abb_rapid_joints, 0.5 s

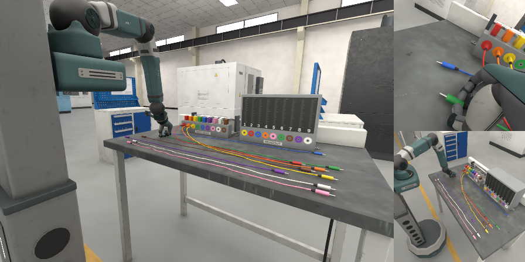R joints -19 71 98 -29 27, 588 217 -5, 1 29 -96, 100 -3 0, 0, tips 18 35 105, 19 55 107, 7 44 69. Torso joints 820. Base. Camera -201 -573 260, 81 56 -20, 57 -82 0
MoveAbsJ [-19.4,70.7,98.2,-29.2,27.0], vmax, fine, tool0;
g_MoveTo 0.0;
Set_thumb [17.8,34.9,105.3];
Set_index [18.7,55.5,106.9];
Set_middle [6.6,43.6,68.8];
Set_torso [820.0];
Set_base [0.0,0.0,0.0];

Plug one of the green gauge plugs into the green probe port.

MoveAbsJ [-19.4,67.8,100.5,-28.4,27.0], vmax, fine, tool0;
Set_thumb [18.7,38.8,104.2];
Set_index [19.7,50.5,104.9];
Set_middle [6.6,43.6,64.1];
Set_base [0.1,0.0,0.0];
